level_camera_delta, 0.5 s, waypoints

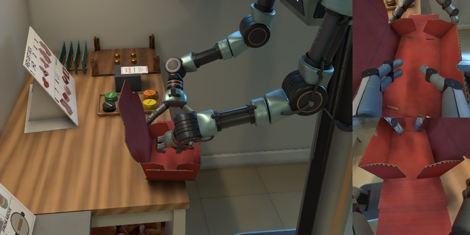R -7 805 1318, -2 67 -74, -100 0 3, 126, tips 0 -102 126, 12 103 129, -12 102 129. L -13 772 1151, -19 72 67, 98 16 11, 34, tips 0 26 145, 12 -25 147, -12 -25 147. Base. Camera 834, 0 50 87, 100 0 0

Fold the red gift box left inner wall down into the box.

R500500498t500499500i500500499m500500500 L500548502487503496499t500500500i500500500m500500500 B500500500
